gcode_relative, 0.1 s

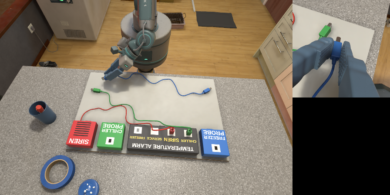R 513 -81 978, 35 -67 -66, -93 -30 -19, 15. Base. Camera 974 191 1574, -53 -10 -85, -20 98 1

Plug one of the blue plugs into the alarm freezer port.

G91 G1 X6.9 Y9.0 Z4.5 A3.9 B-1.4 C-3.9 S0.0
